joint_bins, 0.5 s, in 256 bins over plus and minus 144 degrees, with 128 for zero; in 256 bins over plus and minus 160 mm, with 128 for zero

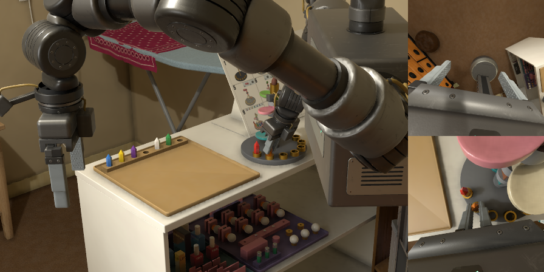R joints 41 102 -117 116 6 -33 -52, 172 -651 832, 29 -32 -90, -75 -66 0, 14. L joints 136 26 -129 91 -74 39 146, 547 286 1221, 0 0 -100, 0 -100 0, 110. Torso joints 797. Camera 310 1188 1688, 3 -91 -40, -100 -2 -3

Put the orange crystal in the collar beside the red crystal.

128 127 126 128 132 127 127 64 128 128 128 128 128 128 128 255 128
